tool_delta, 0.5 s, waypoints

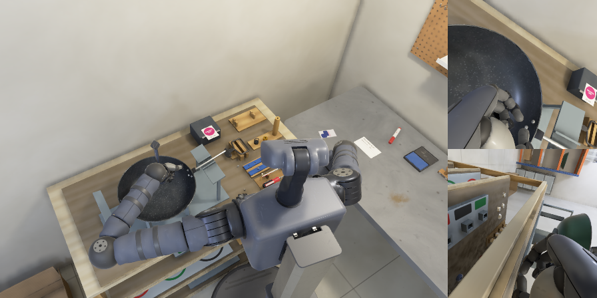R 93 1457 866, -61 47 64, -73 -1 -69, 0, tips 18 35 106, 19 54 108, 7 44 67, -10 41 60, -22 41 55. L -158 1221 868, 69 54 49, 71 -63 -31, 4, tips 18 -33 106, 18 -61 107, 7 -43 74, -10 -40 66, -21 -39 60. Base. Camera 1478, 1 78 62, 100 -2 0

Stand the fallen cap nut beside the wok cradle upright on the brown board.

R502500501500500500501t500502499i500497498m500500500r500499500l500500500 L500500500500500500501t500500500i500500500m500500499r500500499l500500500 B500500500
